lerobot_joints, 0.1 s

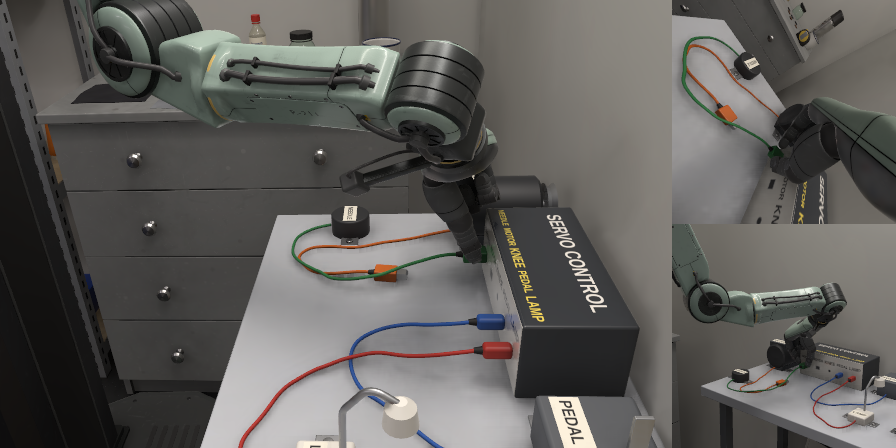R joints 31 16 78 43 -97 -122, 566 -128 57, 35 2 -94, 2 100 3, 8, tips 23 38 148, 22 76 150, 8 54 76, -14 51 68. Torso joints 733. Base. Camera 439 -766 430, -4 88 -48, 100 2 -5
{"j1.pos": 31.3, "j2.pos": 16.3, "j3.pos": 77.7, "j4.pos": 43.4, "j5.pos": -97.2, "j6.pos": -122.5, "grip.pos": 7, "thumb_x.pos": 22.9, "thumb_y.pos": 37.6, "thumb_z.pos": 147.7, "index_x.pos": 21.8, "index_y.pos": 75.9, "index_z.pos": 150.1, "middle_x.pos": 8.4, "middle_y.pos": 54.0, "middle_z.pos": 75.9, "ring_x.pos": -13.9, "ring_y.pos": 51.4, "ring_z.pos": 67.6, "t1.pos": 733.2, "forward.pos": 0.0, "left.pos": 0.0, "turn_left.pos": 0.0}

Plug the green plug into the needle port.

{"j1.pos": 33.2, "j2.pos": 13.2, "j3.pos": 84.5, "j4.pos": 43.3, "j5.pos": -99.4, "j6.pos": -119.6, "grip.pos": 11, "thumb_x.pos": 22.9, "thumb_y.pos": 34.6, "thumb_z.pos": 147.8, "index_x.pos": 21.0, "index_y.pos": 79.6, "index_z.pos": 150.1, "middle_x.pos": 8.4, "middle_y.pos": 53.0, "middle_z.pos": 77.9, "ring_x.pos": -13.9, "ring_y.pos": 50.4, "ring_z.pos": 69.6, "t1.pos": 733.2, "forward.pos": 0.0, "left.pos": 0.0, "turn_left.pos": 0.0}
